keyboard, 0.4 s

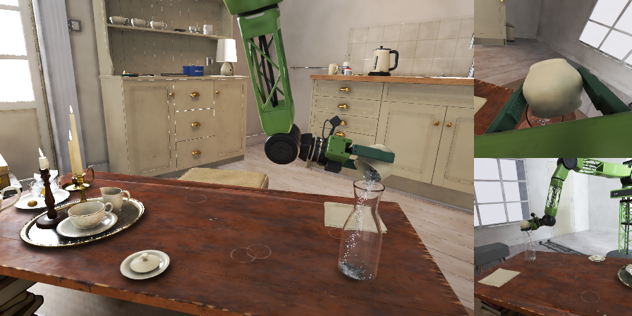R 355 214 707, 97 16 -19, -8 -54 -84, 88. Base. Camera 944, 0 28 96, 100 -2 0

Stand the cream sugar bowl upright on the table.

> a4 s2 i3 l5 x10
